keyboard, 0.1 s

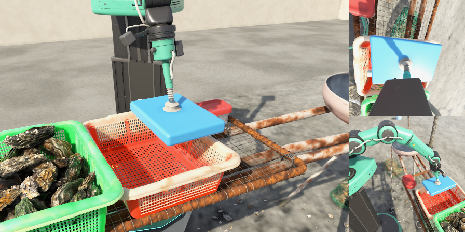R -3 287 642, 14 97 -18, 64 -23 -73, 0. Camera 449, 0 42 91, 100 0 0

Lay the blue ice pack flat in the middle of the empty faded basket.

> a15 s4
